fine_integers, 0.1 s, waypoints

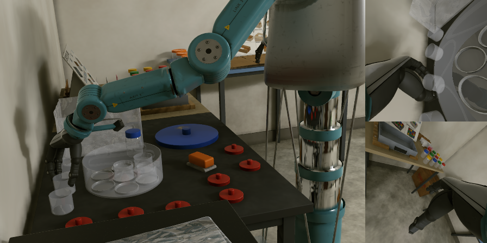R 356 -466 942, 0 0 -100, 100 0 0, 96, tips 15 -12 123, 21 106 124, 4 106 125. L 440 636 840, 2 27 -96, -100 9 0, 47, tips 15 -13 125, 24 -75 126, 7 -75 126. Base. Camera -342 1220 1262, 55 -78 -31, -83 -56 -6
35646,-46615,94152,22214,22206,-21,9600,1502,-1200,12308,2122,10562,12426,404,10631,12533,43984,63562,84027,-19706,21603,2799,4666,1510,-1301,12460,2362,-7453,12575,654,-7482,12559,0,0,0

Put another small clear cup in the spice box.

35649,-46614,94151,22214,22206,-20,9600,1500,-1198,12309,2123,10560,12426,403,10630,12534,44004,63550,84006,-19710,21603,2800,2982,1610,-2401,12360,2362,-7253,12475,654,-7082,12459,8,-6,-2
